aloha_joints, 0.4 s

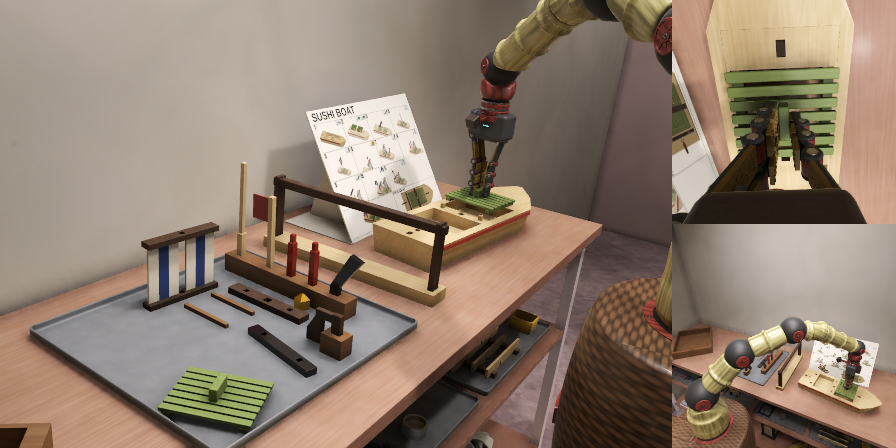R joints 51 47 17 57 0 58 53, 515 -591 108, 0 0 -100, -97 24 0, 11. Torso joints 249. Camera 133 919 562, 42 -84 -35, -88 -47 8
[0.885, 0.822, 0.305, 0.994, -0.001, 1.015, 0.933, 0.08, 0.249]

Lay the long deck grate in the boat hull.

[0.884, 0.824, 0.308, 0.995, 0.000, 1.008, 0.934, 0.00, 0.249]
